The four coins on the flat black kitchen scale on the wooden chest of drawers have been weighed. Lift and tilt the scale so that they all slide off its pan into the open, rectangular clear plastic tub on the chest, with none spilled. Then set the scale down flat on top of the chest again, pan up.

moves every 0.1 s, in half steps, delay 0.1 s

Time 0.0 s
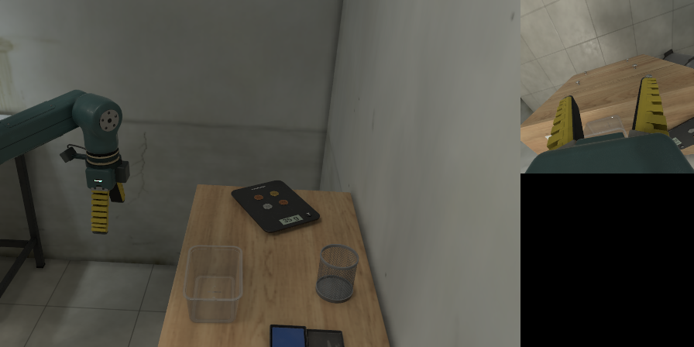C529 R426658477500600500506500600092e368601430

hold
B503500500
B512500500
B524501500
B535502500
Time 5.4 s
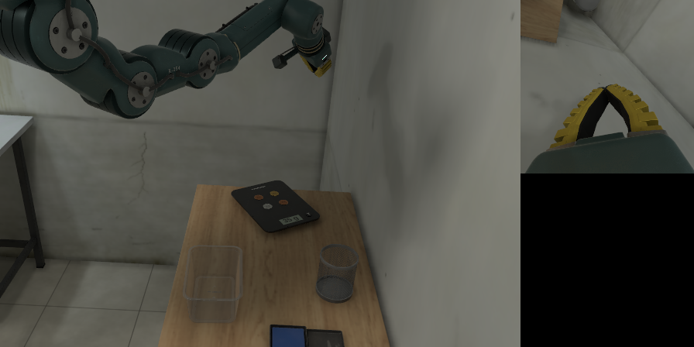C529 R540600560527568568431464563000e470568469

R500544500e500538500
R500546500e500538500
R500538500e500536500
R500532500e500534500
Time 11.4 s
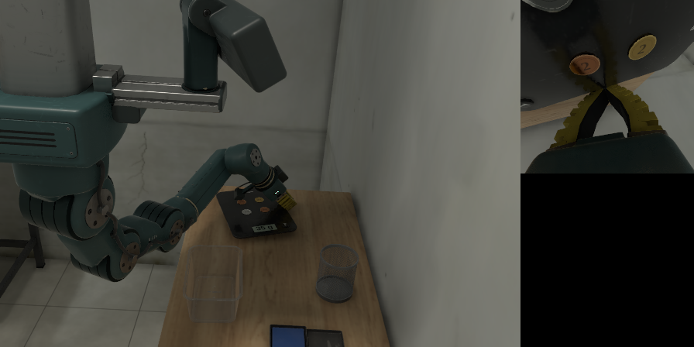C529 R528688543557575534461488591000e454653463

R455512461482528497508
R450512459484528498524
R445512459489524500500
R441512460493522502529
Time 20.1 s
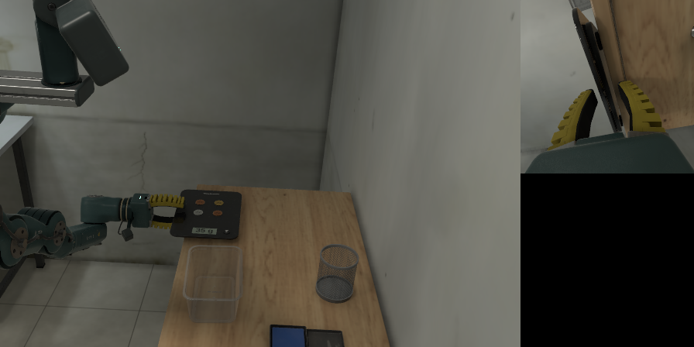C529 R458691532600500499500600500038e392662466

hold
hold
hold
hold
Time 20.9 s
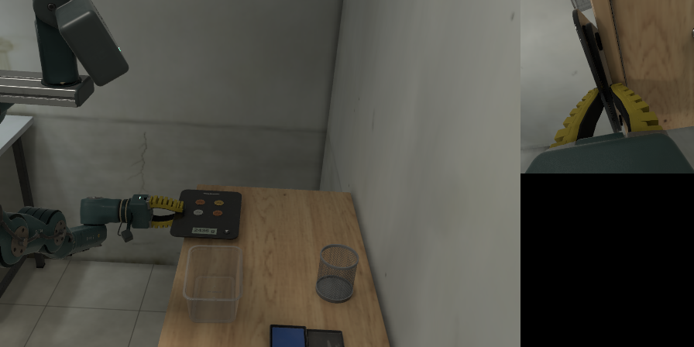C529 R458691532600497499503600500010e393661467

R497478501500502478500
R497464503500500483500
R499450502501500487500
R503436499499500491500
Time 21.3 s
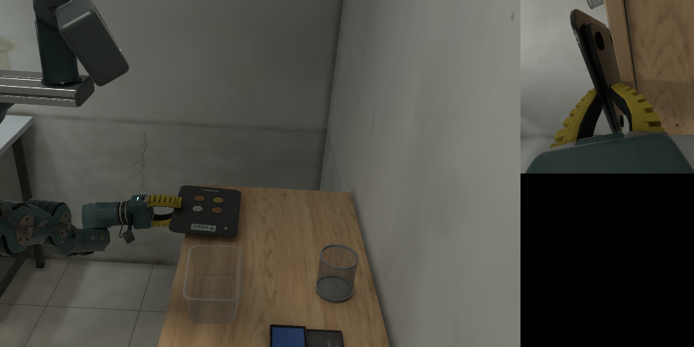C529 R457685532598482498518598500016e394660469

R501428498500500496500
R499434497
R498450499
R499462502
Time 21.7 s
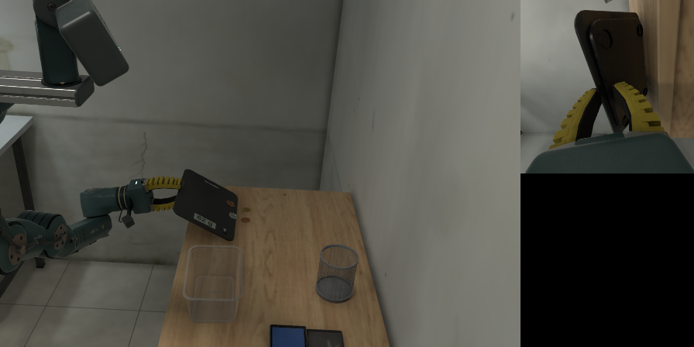C529 R457671532598480498520598500024e393662463

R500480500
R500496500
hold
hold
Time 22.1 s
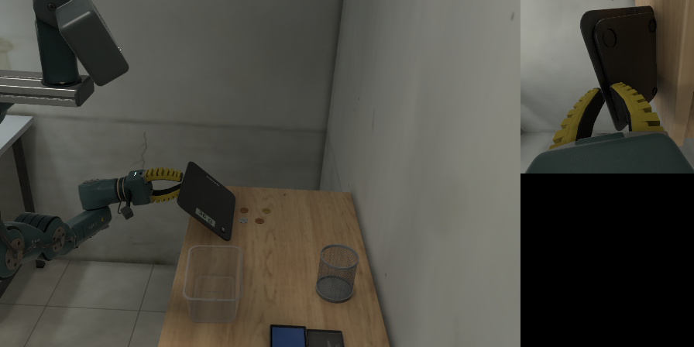C529 R457668532598480498520598500014e393662462

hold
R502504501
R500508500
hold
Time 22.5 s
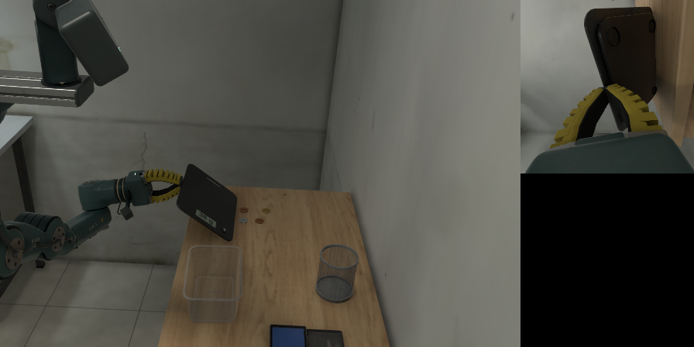C529 R457669532598479498521598500000e393662462

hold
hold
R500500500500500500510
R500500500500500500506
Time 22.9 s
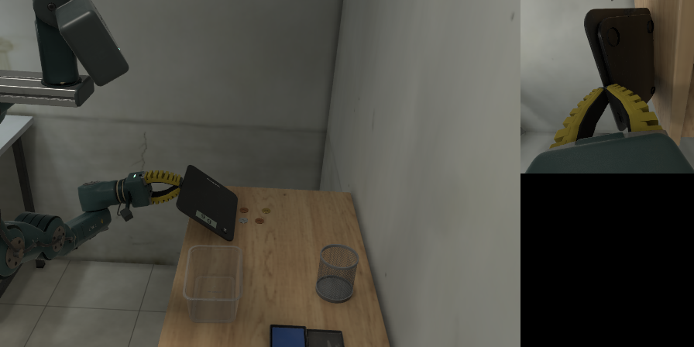C529 R457669532598479498521598500000e393662462

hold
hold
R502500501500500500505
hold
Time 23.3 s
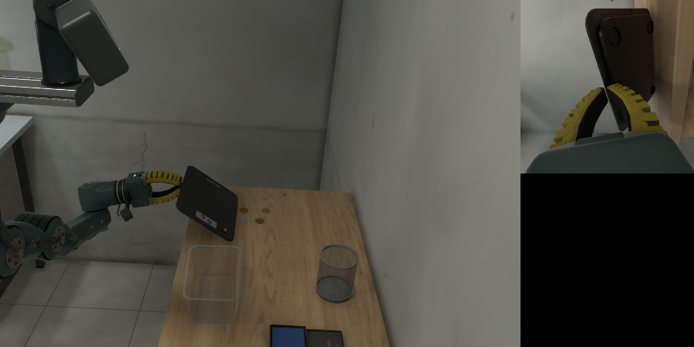C529 R457669532598479498521598500004e393662462

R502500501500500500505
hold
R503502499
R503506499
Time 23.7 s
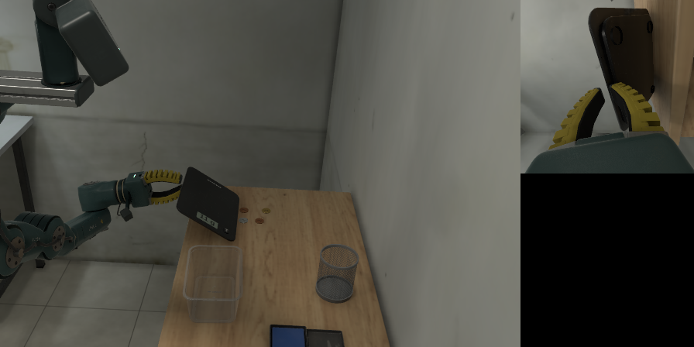C529 R457669532598480498520598500014e393662463

R500512500
R497518501
R496522500
R496526500
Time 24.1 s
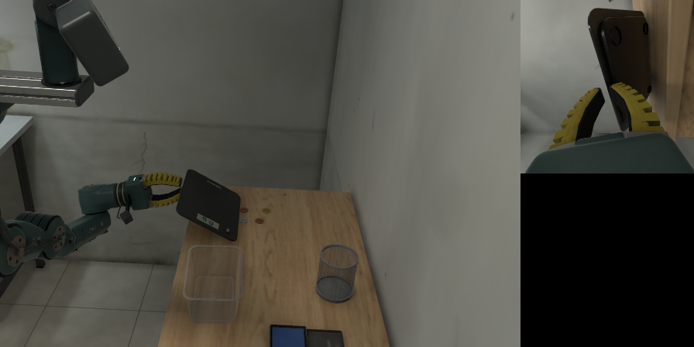C529 R457672532598479498521598500014e393662463

R496528500499500502500
R496528500
R496528500500500504500
R498528499500500504500e497502507
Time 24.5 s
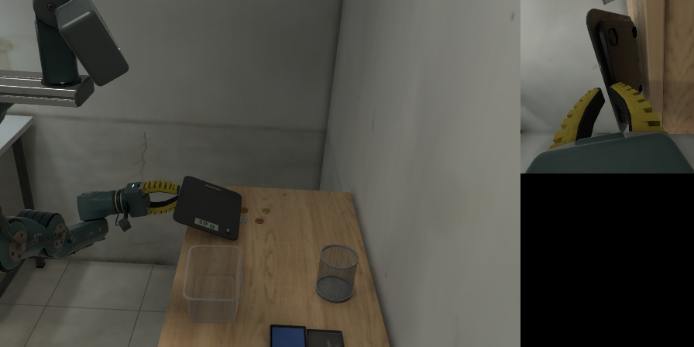C529 R455679532598481498519598499014e392662466

R500528500500500506500e498506506
R500524500500500506500
R499520502500500506500
R499520502500500506500
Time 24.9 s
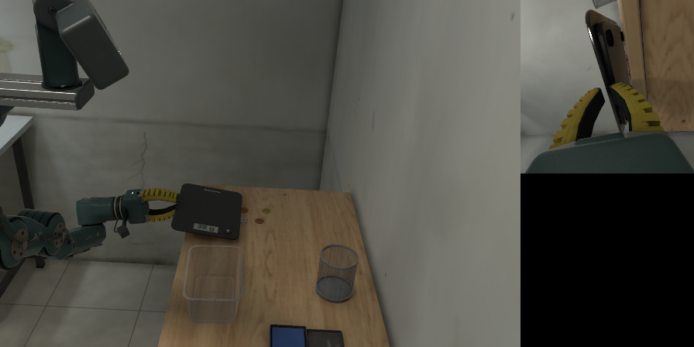C529 R454685532599485498515599499014e392663467

R500518500500500504500
R502516501500500504500
R502512501500500504500
R502508501
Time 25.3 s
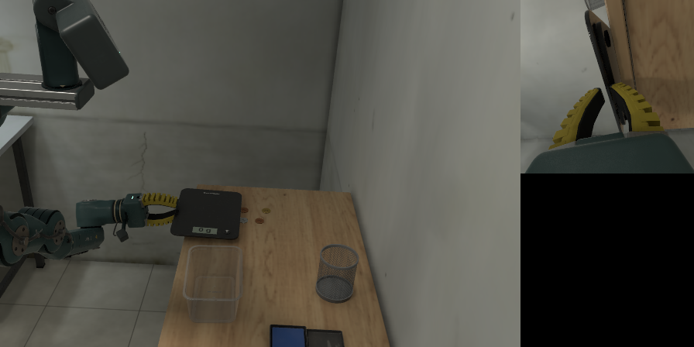C529 R454688532599488498512599500014e392662468

R500504500
hold
R500502500
hold
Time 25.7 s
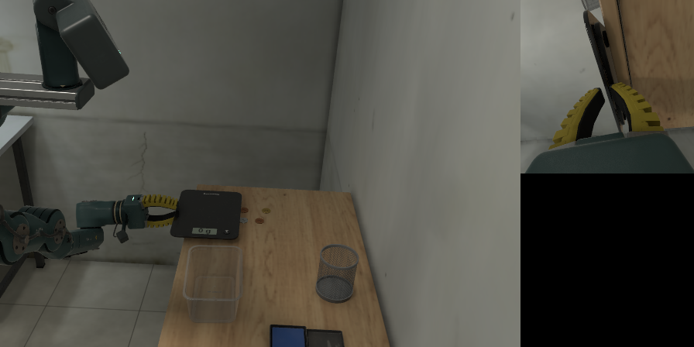C529 R454689532599489498511599500014e391662468

hold
R500500500500500500504
R499502502500500500509
R493504502e496504499
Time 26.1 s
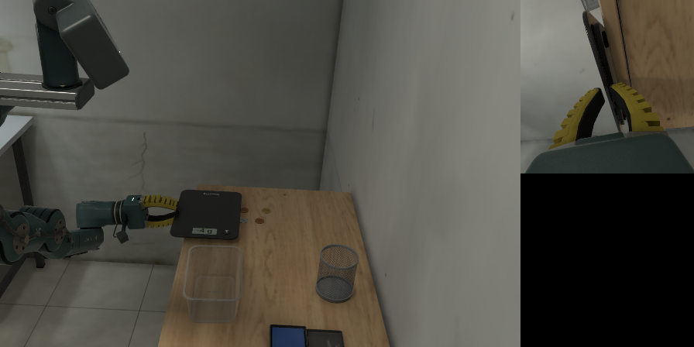C529 R454690532599489498511599500023e392662468

R487502501e493510495
R477500498500500504500e487510490
R472494500500500506490e484508487
R476482501500502515500e483512478
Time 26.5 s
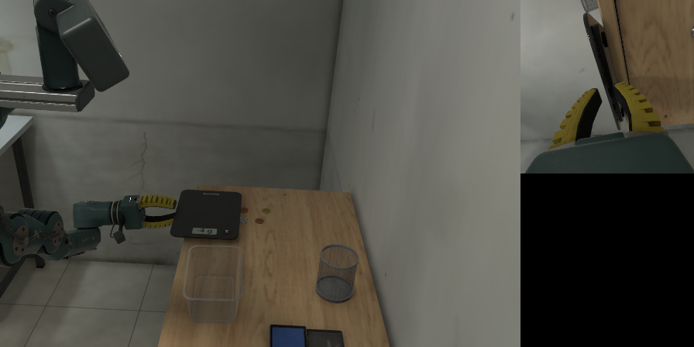C529 R451690532600490498510600500025e390663467

R487472499501502524483e488514471
R496462500501500530500
R502460501500500532491
R512466503501500535500
